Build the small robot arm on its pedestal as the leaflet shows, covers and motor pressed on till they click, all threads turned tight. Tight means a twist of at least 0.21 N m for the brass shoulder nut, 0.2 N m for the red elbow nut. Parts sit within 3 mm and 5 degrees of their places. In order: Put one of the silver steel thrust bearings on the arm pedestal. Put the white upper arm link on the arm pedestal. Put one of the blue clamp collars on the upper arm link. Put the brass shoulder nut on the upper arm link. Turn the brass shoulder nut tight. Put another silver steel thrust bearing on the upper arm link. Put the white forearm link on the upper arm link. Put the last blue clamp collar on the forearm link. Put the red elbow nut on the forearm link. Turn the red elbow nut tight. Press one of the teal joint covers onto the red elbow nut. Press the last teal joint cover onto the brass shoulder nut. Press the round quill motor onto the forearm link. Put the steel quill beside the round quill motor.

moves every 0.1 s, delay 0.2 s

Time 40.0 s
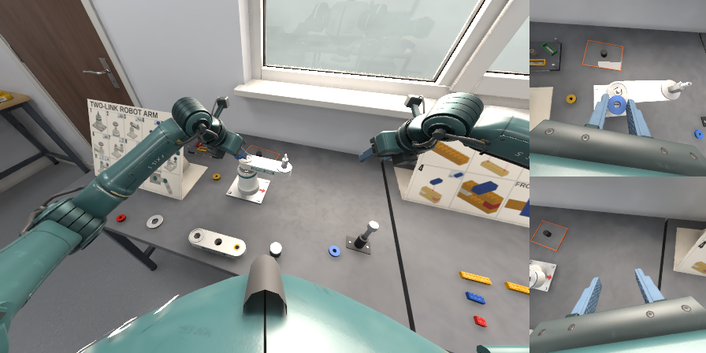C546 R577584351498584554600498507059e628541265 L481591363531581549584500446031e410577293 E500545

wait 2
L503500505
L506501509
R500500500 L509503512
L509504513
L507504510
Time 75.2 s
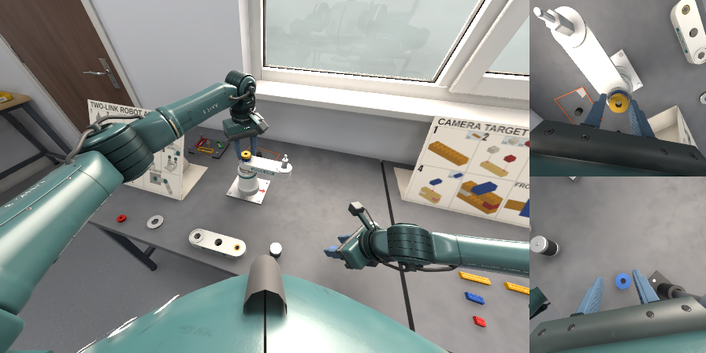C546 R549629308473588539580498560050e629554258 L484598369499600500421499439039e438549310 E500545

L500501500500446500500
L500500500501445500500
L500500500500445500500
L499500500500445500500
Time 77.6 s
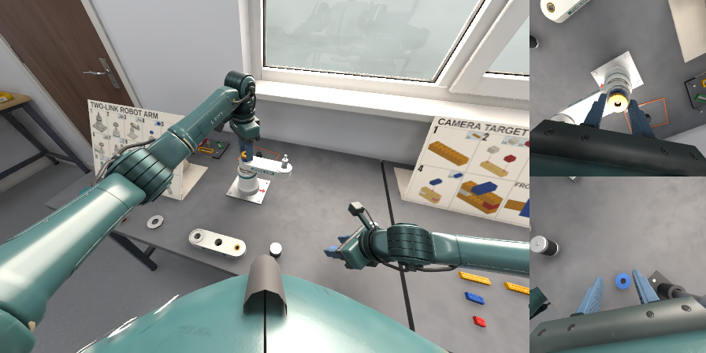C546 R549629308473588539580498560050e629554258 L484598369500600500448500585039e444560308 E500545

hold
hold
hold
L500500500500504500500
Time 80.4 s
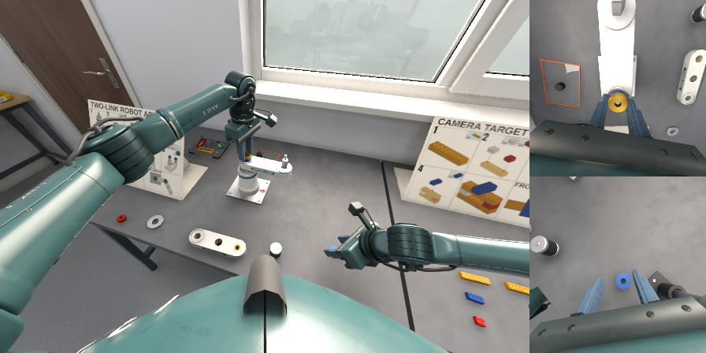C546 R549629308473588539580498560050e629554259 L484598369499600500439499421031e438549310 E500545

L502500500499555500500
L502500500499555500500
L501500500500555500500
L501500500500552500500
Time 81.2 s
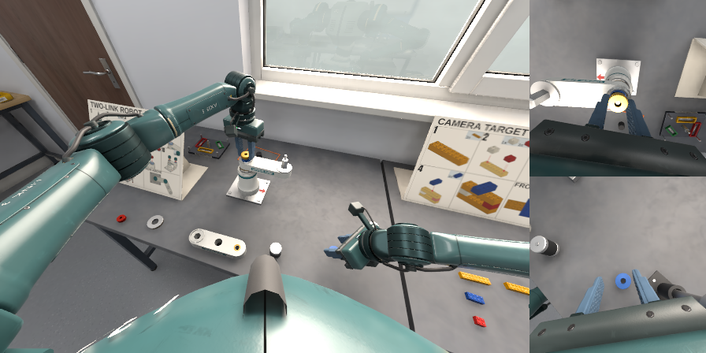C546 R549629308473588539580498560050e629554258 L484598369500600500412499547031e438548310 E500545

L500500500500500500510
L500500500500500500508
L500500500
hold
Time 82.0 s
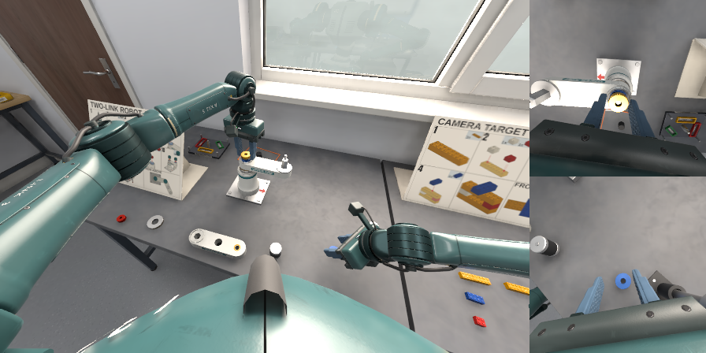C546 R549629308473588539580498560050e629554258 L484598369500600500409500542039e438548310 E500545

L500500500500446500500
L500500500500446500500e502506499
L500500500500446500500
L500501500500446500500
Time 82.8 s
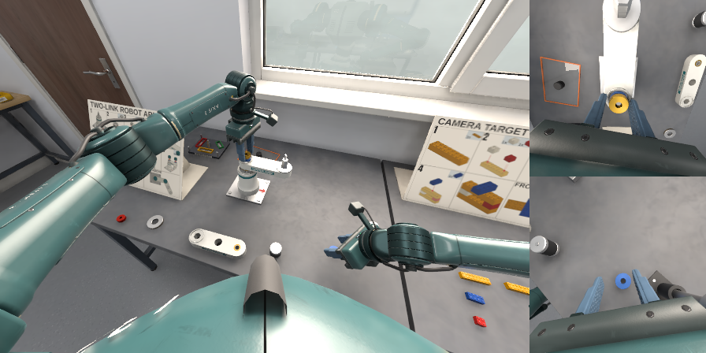C546 R549629308473588539580498560050e629554258 L484598368499600499470499405039e439550310 E500545

L500500500500446500500
L500500500500446500500e504507499
L500500500500446500500
L500501500500446500500
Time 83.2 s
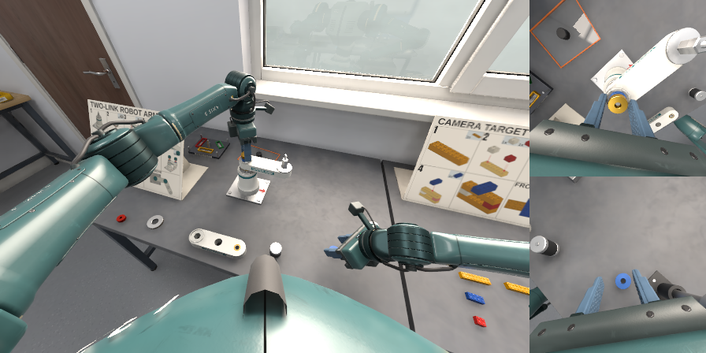C546 R549629308473588539580498560050e629554258 L484598369499600499548500412039e440552310 E500545

L500500500501446500500
L500500500501445500500
L500500500500445500500
L500500500500446500500
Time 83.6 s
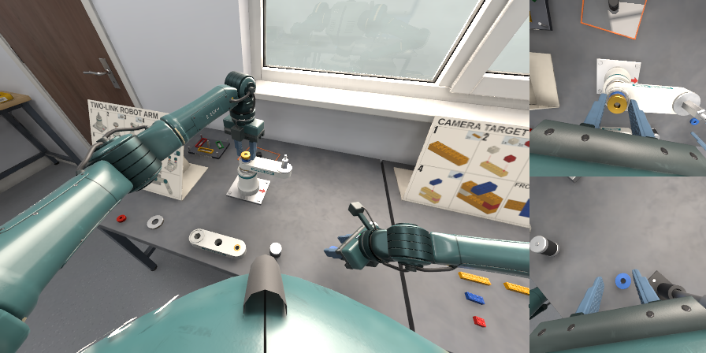C546 R549629308473588539580498560050e629554258 L484598368500600500594500465039e440554309 E500545

L500500500500446500500
L500500500500446500500
L500501500500445500500
L500500500500446500500e505508498
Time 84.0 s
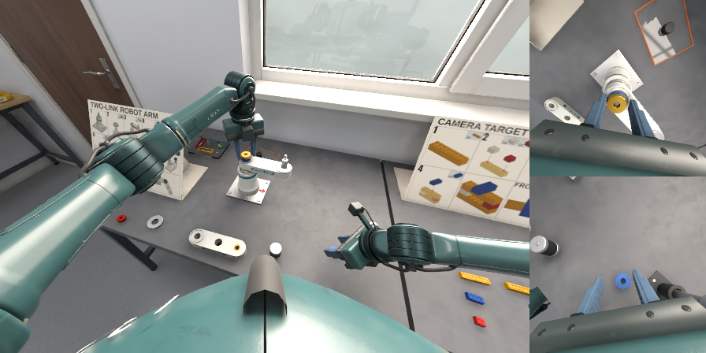C546 R549629308473588539580498560050e629554258 L484598369500600500589500545039e441555309 E500545

L500500500500446500500
L501500500500446500500
L500500500500446500500
L500500500500446500500
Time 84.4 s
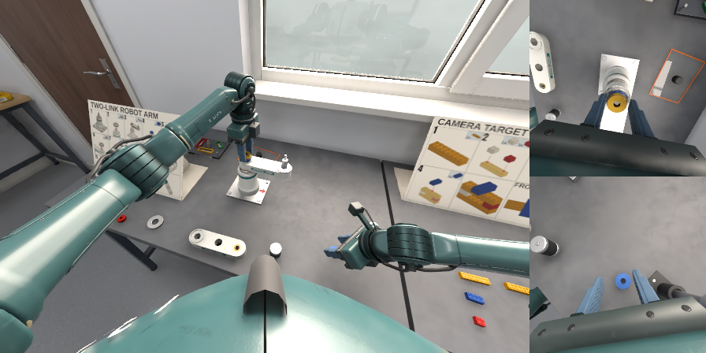C546 R549629308473588539580498560050e629554259 L484598369500600500528500596039e442558308 E500545

L500500500500449500500
L500500500500468500500
L500500500500489500500
L500500500
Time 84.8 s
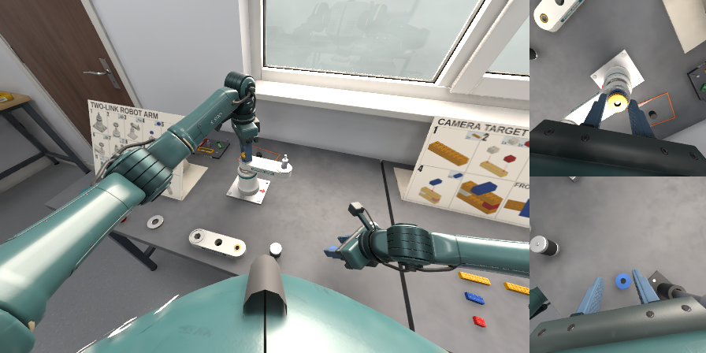C546 R549629308473588539580498560050e629554258 L484598369500600500455500589039e444560308 E500545

L500500500500500500482
hold
hold
hold
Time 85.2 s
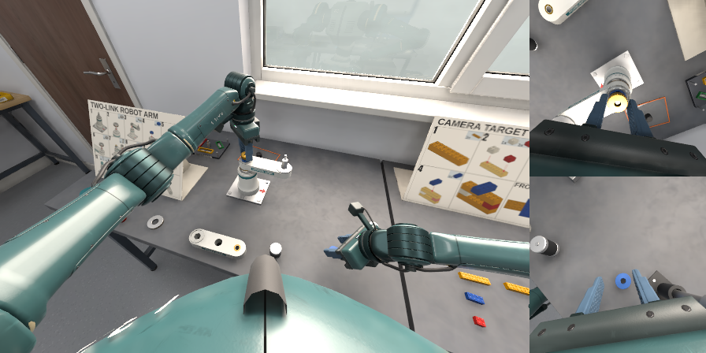C546 R549629308473588539580498560050e629554259 L484598368500600500451500587031e444560308 E500545

L500500500500504500500
L500500500500523500500
L500500500500543500500
L500500500500552500500
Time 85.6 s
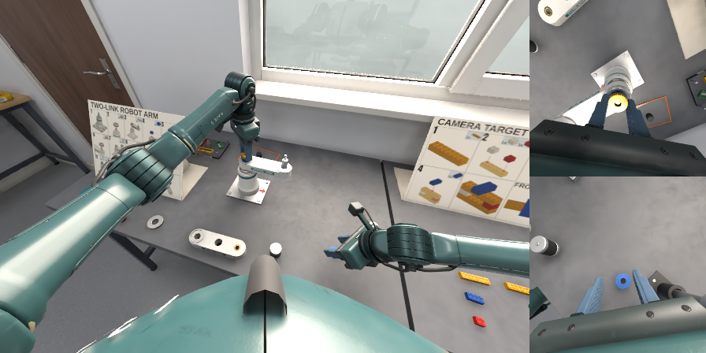C546 R549629308473588539580498560050e629554259 L484598368500600500457500590031e444560308 E500545

L500500501500554500500
L499500501500555500500e498497501
L500500501500555500500
L500500501500554500500
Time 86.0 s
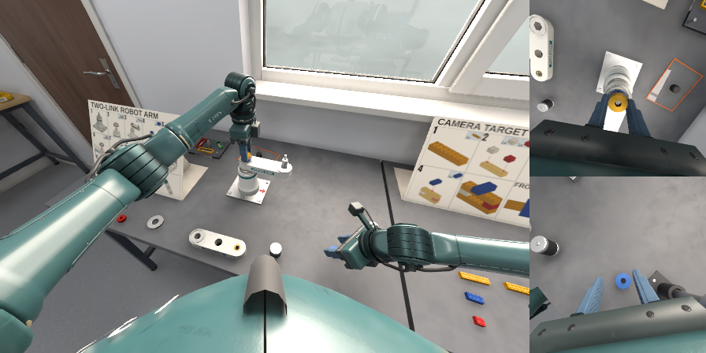C546 R549629308473588539580498560050e629554259 L484598368500600500533500595031e442558309 E500545

L500500502500554500500
L500500502500554500500
L500500502500555500500
L500500502501555500500
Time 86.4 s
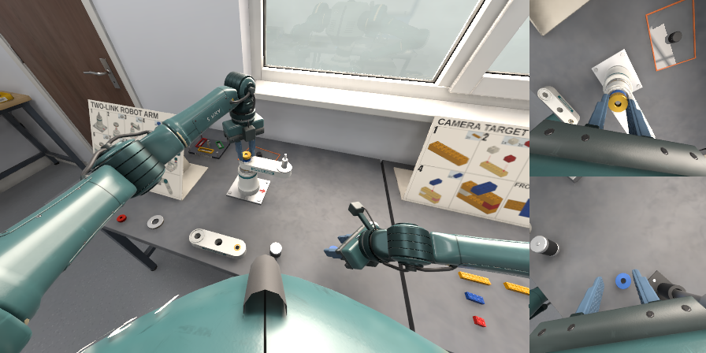C546 R549629308473588539580498560050e629554259 L484598368500600499591500541031e441556309 E500545

L501500502501554500500
L501500502501554500500
L502500502500554500500
L502500502500554500500e501497500
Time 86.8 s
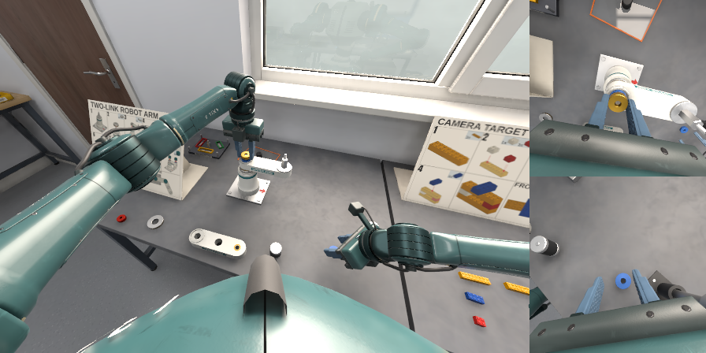C546 R549629308473588539580498560050e629554259 L484598368499600499588500452031e439553310 E500545

L502500502501555499500
L502500502500556499500
L502500502500555499500
L503500501500555499500
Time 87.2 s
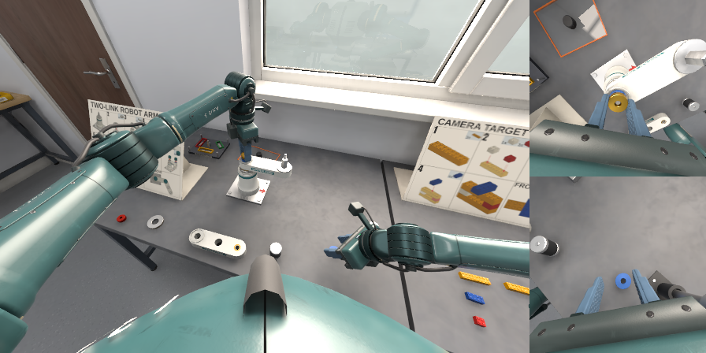C546 R549629308473588539580498560050e629554259 L484598368499600499535500406031e439552310 E500545

L502500501500553500500
L499500500500479500500
L499500501
hold
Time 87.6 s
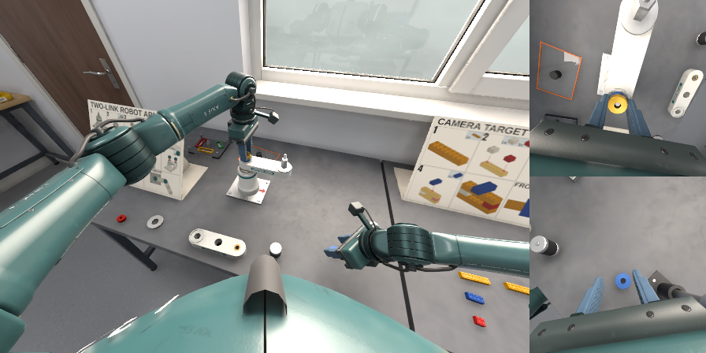C546 R549629308473588539580498560050e629554259 L484599368499600499468499405031e439550310 E500545

hold
hold
L499500500500507500500
L499500500500514500500
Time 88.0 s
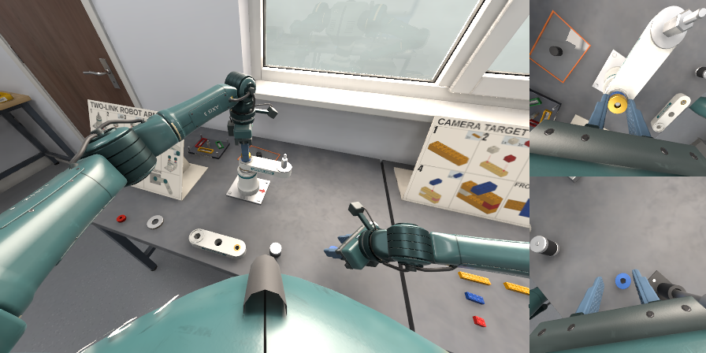C546 R549629308473588539580498560050e629554259 L484598368499600499504499400031e439550310 E500545

L499500500500512500500
hold
hold
L499500501500501500517
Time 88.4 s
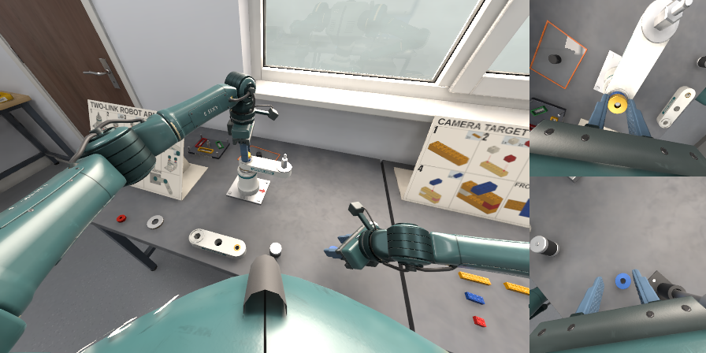C546 R549629308473588539580498560050e629554259 L484598368499600499491499400031e439550310 E500545

hold
hold
hold
hold
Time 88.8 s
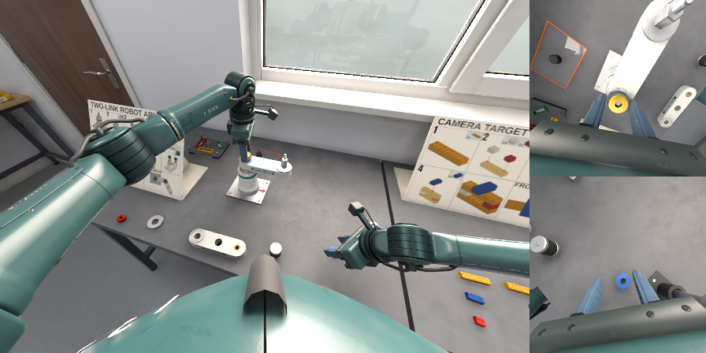C546 R549629308473588539580498560050e629554258 L484599368499600499491499400048e439550310 E500545

hold
L500499499
L500493499
L500486500500498500520
L498482499500490500500
L495484497500480500500
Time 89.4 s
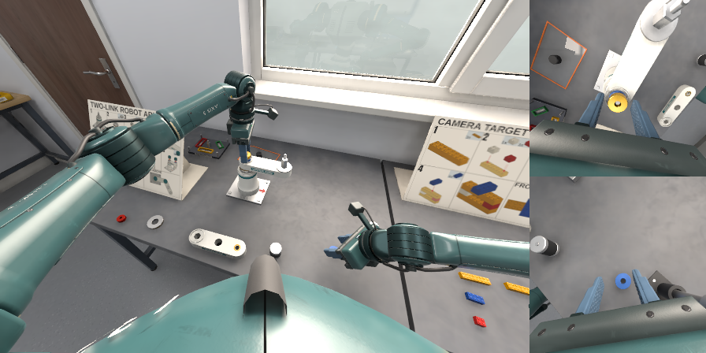C546 R549629308473588539580498560050e629554258 L484597368499600499490499400048e438550310 E500545

L487492493500472499500
L480502489500467499500
L472511486500466499500e466520491
L469516485500466498500
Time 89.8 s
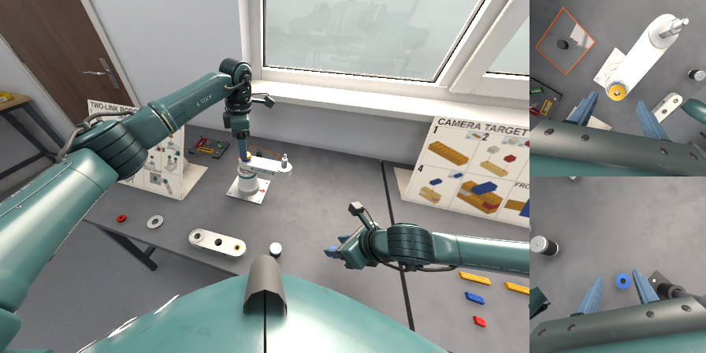C546 R549629308473588539580498560050e629554258 L481591367500600500517500401068e434548310 E500545

L468519484501466497500
L466520483502465497500
L465521483503466497500
L463521483504466497500
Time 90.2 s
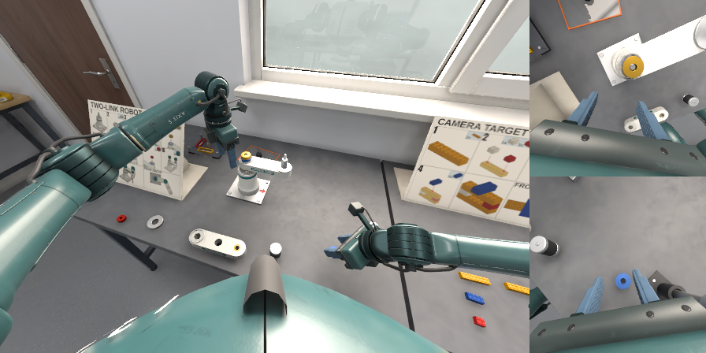C546 R549629308473588539580498560050e629554258 L468597360503600501563499423068e418557305 E500545

L462522482505467497500
L460522481506467497500
L459523481507468498500
L458523482508469499500
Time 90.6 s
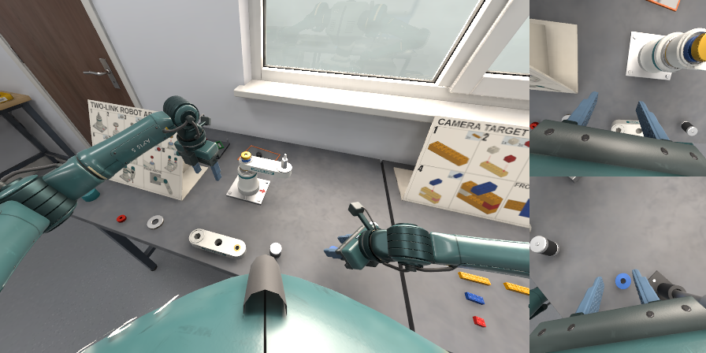C546 R549629308473588539580498560050e629554258 L452606352504599510593500464068e400565293 E500545

L458523482510471500500
L457523481511473501500
L456523481511475503500
L456522481511477504500
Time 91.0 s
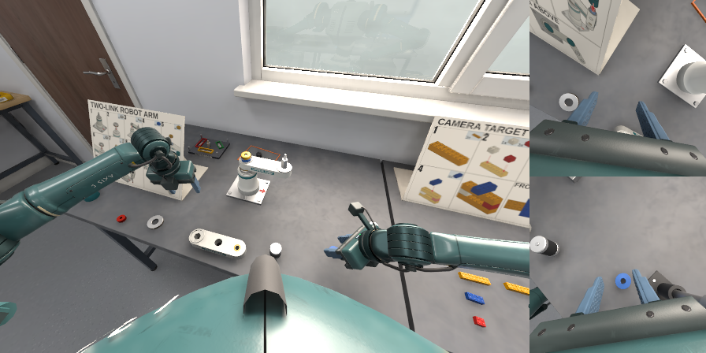C546 R549629308473588539580498560050e629554258 L434616344498597524600500510068e385569276 E500545

L459520482511480504500
L464518484510483505500
L473514488508488504500
L482509492505493503500
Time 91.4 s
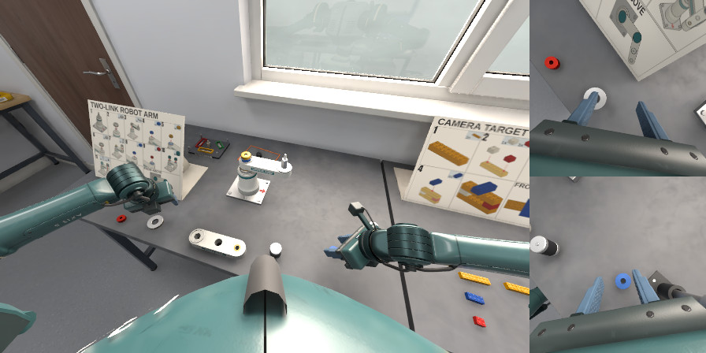C546 R549629308473588539580498560050e629554258 L416626336483591537590500543068e376567260 E500545

L490504496502496502500
hold
hold
hold
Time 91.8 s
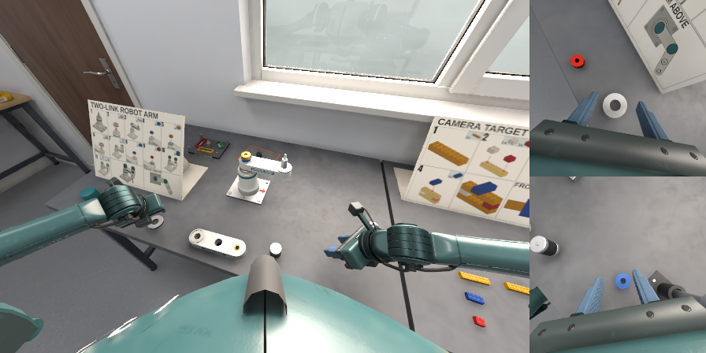C546 R549629308473588539580498560050e629554259 L407630332473587542584500554068e373566254 E500545

hold
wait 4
L501509500
L501517499501500501500
L501517499
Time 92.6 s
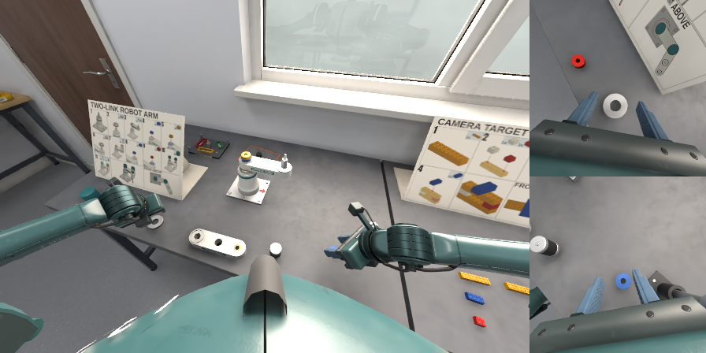C546 R549629308473588539580498560050e629554259 L407630332473587542584500554068e373566254 E500545

L500512499500500500500
L500508500
hold
L500502500
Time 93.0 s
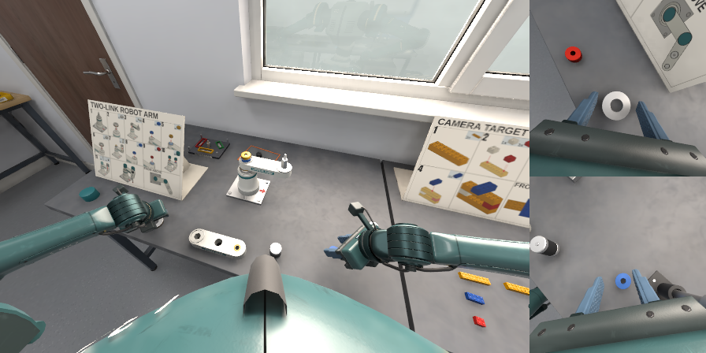C546 R549629308473588539580498560050e629554258 L407637332473587542584500554068e374569254 E500545

L500500500500500500471
L500500500
hold
hold
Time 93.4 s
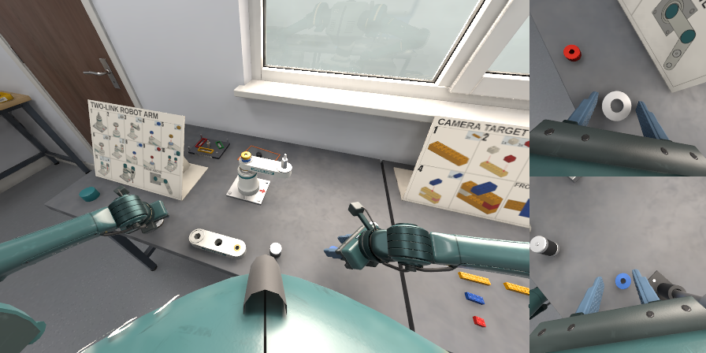C546 R549629308473588539580498560050e629554258 L407637332473587542584500554063e375569255 E500545

hold
hold
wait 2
L500494500
L501487500500501500500
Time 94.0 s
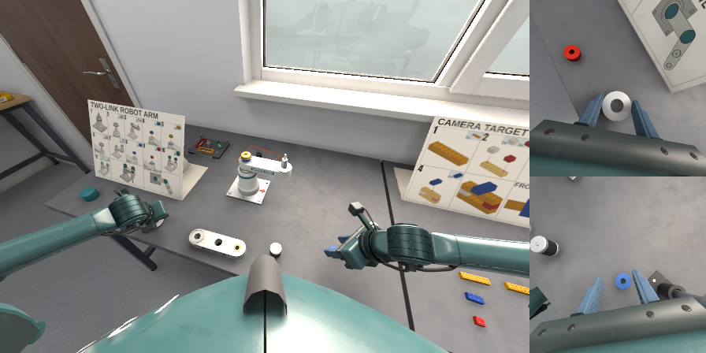C546 R549629308473588539580498560050e629554258 L407637332473587542584500554049e375569255 E500545

L506478501500506500500
L514471504500511500500
L528471507500515500500
L542475509500517500500
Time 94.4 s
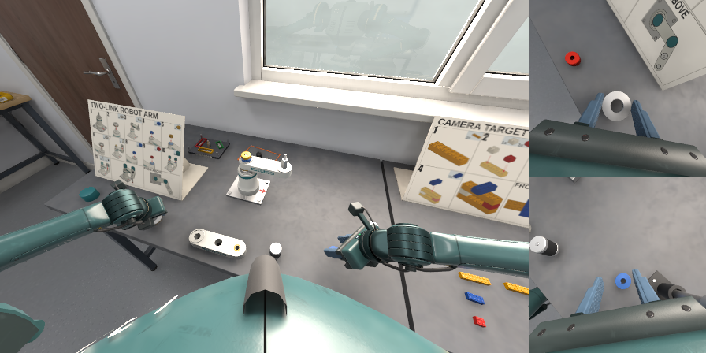C546 R549629308473588539580498560050e629554258 L409630332475587544587500549049e374567254 E500545

L549477510500517500500
L549478510500517500500
L549478510500518500500
L549478510500517500500
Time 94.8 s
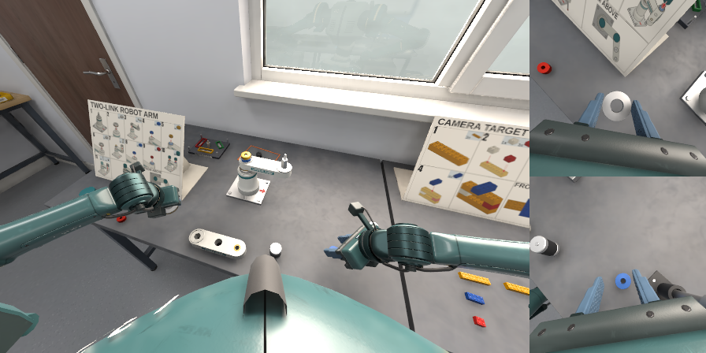C546 R549629308473588539580498560050e629554258 L427619336487587548597500526049e376568260 E500545

L550478510501517500500e521504531
L550479510500518500500
L550478510500518500500
L549478509500517500500
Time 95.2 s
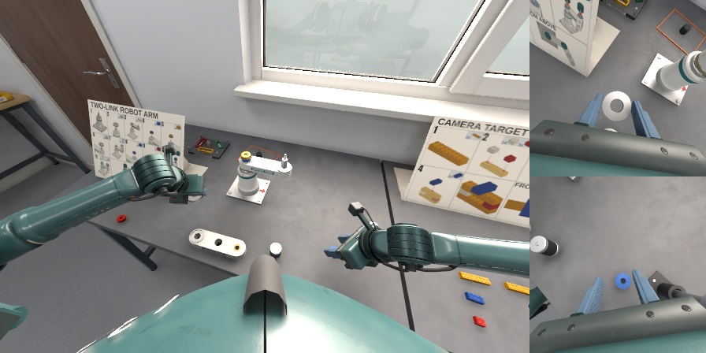C546 R549629308473588539580498560050e629554259 L451609341502587550600500496049e387572276 E500545

L549478509500517499500
L549478509500517499500
L549478509501517500500
L550478508501518500500
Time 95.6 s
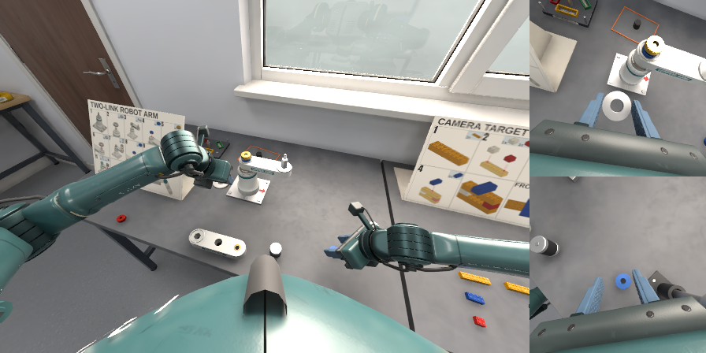C546 R549629308473588539580498560050e629554258 L470600345513587548596500474049e396572286 E500545

L549478508500518500500
L548478508500517500500
L546479508500516499500
L541482507500514499500
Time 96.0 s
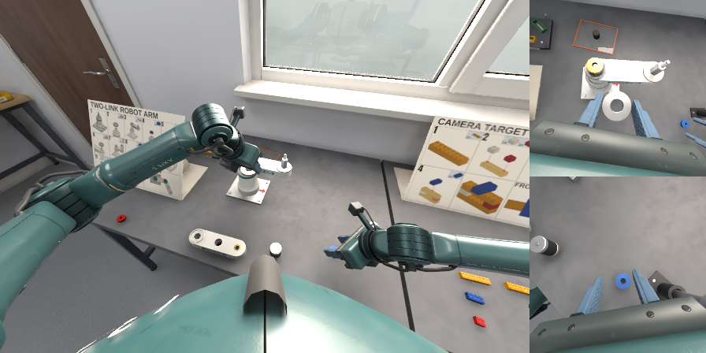C546 R549629308473588539580498560050e629554258 L492591349525587543586500449049e411568297 E500545

L530486505500511500500
L520490503501507500500
L510495501501504499500
hold
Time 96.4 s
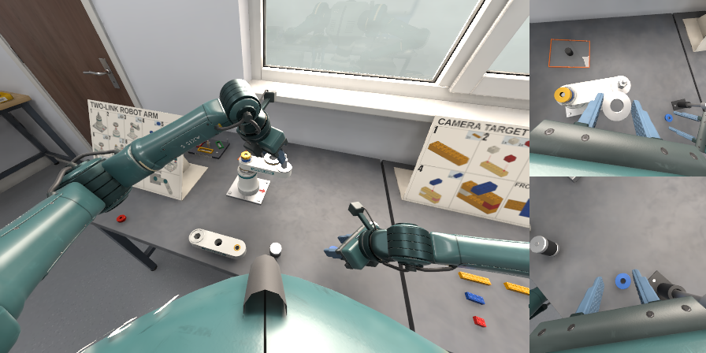C546 R549629308473588539580498560050e629554258 L508584352533587537574500433049e425562305 E500545

hold
hold
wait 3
L505500506
L510500511499500501500
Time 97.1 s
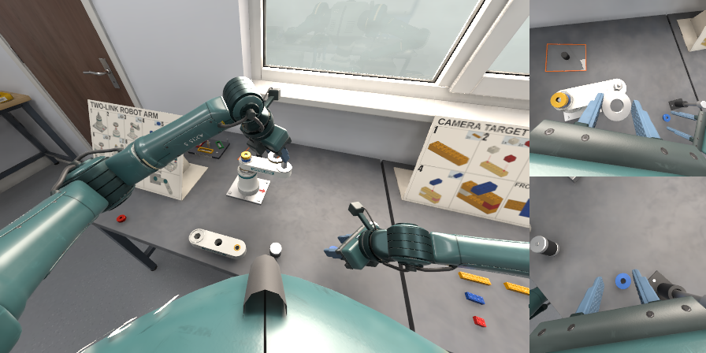C546 R549629308473588539580498560050e629554258 L509583352535586537573500432049e425562305 E500545

L513501514
L513503514
L510502512
L507502508
